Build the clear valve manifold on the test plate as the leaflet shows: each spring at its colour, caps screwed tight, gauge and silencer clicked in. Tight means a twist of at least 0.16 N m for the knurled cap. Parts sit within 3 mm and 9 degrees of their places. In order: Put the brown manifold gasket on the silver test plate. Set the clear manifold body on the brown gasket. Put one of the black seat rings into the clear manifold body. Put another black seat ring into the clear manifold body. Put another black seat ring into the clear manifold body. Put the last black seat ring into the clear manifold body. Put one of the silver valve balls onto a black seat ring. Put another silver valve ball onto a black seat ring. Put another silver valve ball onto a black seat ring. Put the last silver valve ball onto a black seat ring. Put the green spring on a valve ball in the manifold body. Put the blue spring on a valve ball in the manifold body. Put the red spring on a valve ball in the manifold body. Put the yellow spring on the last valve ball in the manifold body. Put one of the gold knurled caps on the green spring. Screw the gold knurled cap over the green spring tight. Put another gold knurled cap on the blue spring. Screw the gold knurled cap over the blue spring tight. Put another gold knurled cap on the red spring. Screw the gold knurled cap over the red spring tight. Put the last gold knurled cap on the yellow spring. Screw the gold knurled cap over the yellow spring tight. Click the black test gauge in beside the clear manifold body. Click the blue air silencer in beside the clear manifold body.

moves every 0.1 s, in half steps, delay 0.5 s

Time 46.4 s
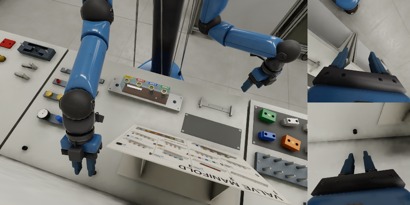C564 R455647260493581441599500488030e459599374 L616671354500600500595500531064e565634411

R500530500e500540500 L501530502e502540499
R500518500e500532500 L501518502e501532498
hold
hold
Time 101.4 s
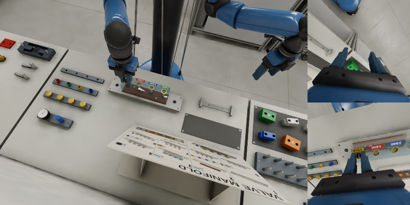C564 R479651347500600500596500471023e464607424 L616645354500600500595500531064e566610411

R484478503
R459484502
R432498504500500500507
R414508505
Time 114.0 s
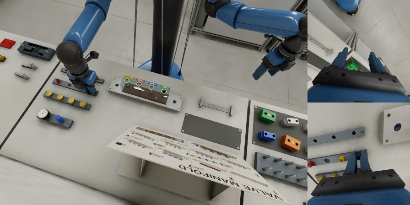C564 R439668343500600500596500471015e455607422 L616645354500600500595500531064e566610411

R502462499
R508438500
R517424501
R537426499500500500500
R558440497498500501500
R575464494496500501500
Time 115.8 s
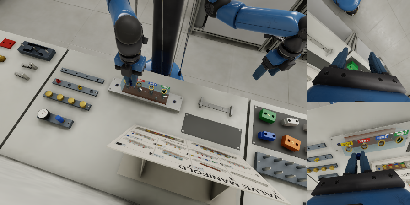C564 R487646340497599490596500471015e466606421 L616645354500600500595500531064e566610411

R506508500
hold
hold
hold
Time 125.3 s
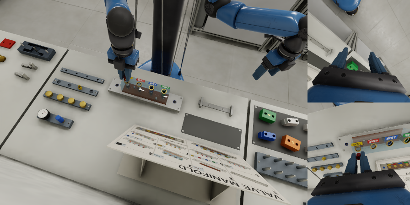C564 R481643344496599488596501471015e465608426 L616645354500600500595500531064e566610411

hold
hold
hold
R500508500
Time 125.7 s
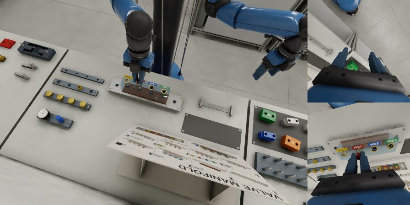C564 R492646343496599487596500471015e467607424 L616645354500600500595500531064e566610411

R500514500
R501512502502500499500
R501508502506500498500
R500506500515500495500
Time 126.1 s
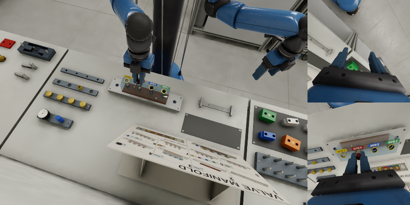C564 R492647343496599487596500471015e467607424 L616645354500600500595500531064e566610411

R499504498523500493500
R499502498517500495500
hold
hold
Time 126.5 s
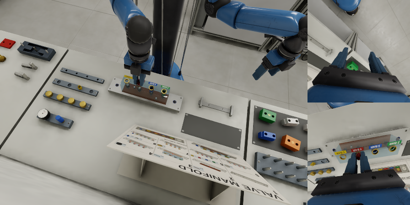C564 R492649343497599488596500471015e467607424 L616645354500600500595500531064e566610411

hold
R501498502
hold
R500498500
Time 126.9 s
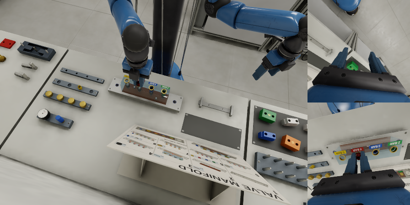C564 R491650343500600500596500471015e468605418 L616645353500600500595500531064e566610411

hold
hold
hold
R499504502
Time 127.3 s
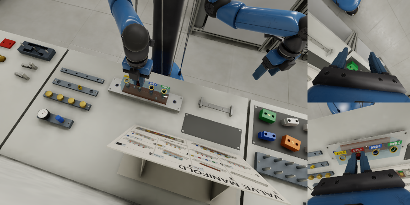C564 R492650343500600500596500471015e468605418 L616645354500600500595500531064e566610411

R500506500500500500510
R500504500500500500509
hold
R500500500
hold
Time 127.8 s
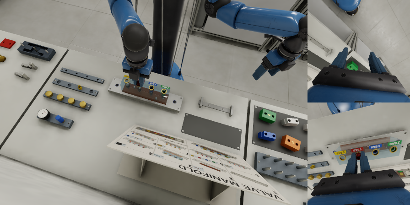C564 R492650343500600500596500471015e468605418 L616645354500600500595500531064e566610411

hold
hold
hold
hold
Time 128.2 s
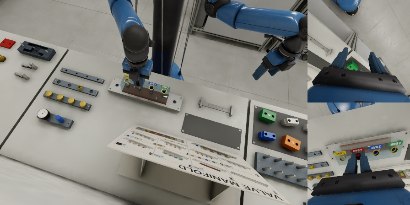C564 R491651343500600500596500471015e468605419 L616645354500600500595500531064e566610411

hold
R500500500
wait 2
R496482499
R490466501
R470466503
R445478504500500500506
R420498505
R404516506
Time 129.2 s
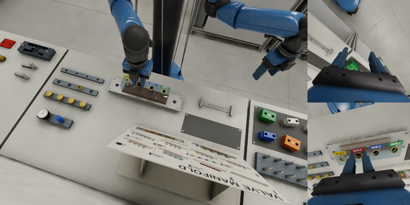C564 R492651343500600500596500471024e468605418 L616645354500600500595500531064e566610411

R397526506
R397528506501500502500
R397528506
R398528508
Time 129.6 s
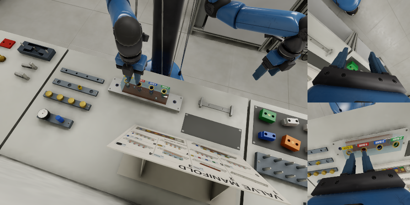C564 R485645343500600500596500471024e466606419 L617645354500600500595500531064e566610411

R398526508
R400526507
R411524504
R426522503
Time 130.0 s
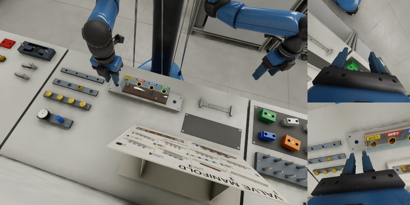C564 R463649345501600500596499471024e460607423 L616645354500600500595500531064e566610411

R444518502
R461516503
R480514502
R494512500
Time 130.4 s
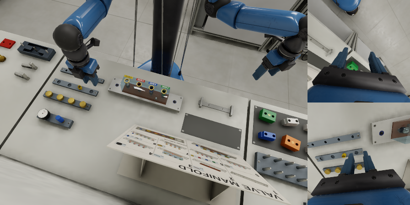C564 R440656346501600500596500471030e455607424 L616645354500600500595500531064e566610411

hold
hold
hold
R500512500
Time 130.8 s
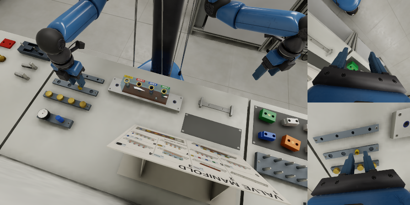C564 R427660347500600500596500471030e452607423 L616645354500600500595500531064e566610411

R500522500
R501526502
R500524500
R500518500
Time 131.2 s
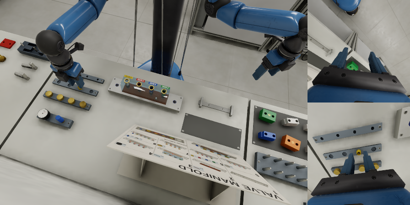C564 R427662347500600500596500471030e452607423 L616645354500600500595500531064e566610411

R500508500
R500502500
hold
R500500500500500500471
